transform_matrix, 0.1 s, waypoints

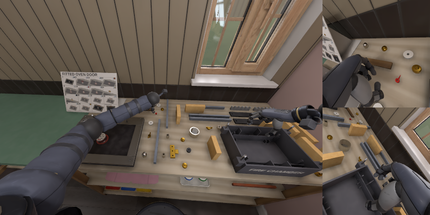R 508 -401 185, 0 0 -100, 82 57 -1, 63, tips 15 8 124, 23 86 126, 6 86 125, -10 40 66, -21 39 60. L 677 169 62, 13 -11 -99, -64 -77 0, 9, tips 18 -30 106, 18 -65 108, 6 -43 74, -10 -40 66, -21 -39 60. Base. Head 8 42. Camera 133 12 599, 73 11 -67, 14 -99 0
right matrix: -0.574 0.819 -0.003 0.508 0.819 0.574 -0.004 -0.401 -0.001 -0.005 -1.000 0.185; gripper: 0.063; thumb: 0.015 0.008 0.124; index: 0.023 0.086 0.126; middle: 0.006 0.086 0.125; ring: -0.010 0.040 0.066; little: -0.021 0.039 0.060
left matrix: 0.755 -0.643 0.127 0.677 -0.633 -0.766 -0.112 0.169 0.169 0.004 -0.986 0.062; gripper: 0.009; thumb: 0.018 -0.030 0.106; index: 0.018 -0.065 0.108; middle: 0.006 -0.043 0.074; ring: -0.010 -0.040 0.066; little: -0.021 -0.039 0.060
base: 0.000 0.000 0.000
head: 0.144 0.735

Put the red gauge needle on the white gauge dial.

right matrix: -0.574 0.819 -0.004 0.508 0.819 0.574 -0.002 -0.401 0.000 -0.004 -1.000 0.185; gripper: 0.064; thumb: 0.015 0.007 0.124; index: 0.024 0.086 0.125; ring: -0.010 0.041 0.065; little: -0.021 0.039 0.059
left matrix: 0.882 -0.439 0.170 0.701 -0.431 -0.898 -0.086 0.145 0.190 0.003 -0.982 0.043; thumb: 0.018 -0.029 0.106; index: 0.017 -0.065 0.108
head: 0.133 0.735
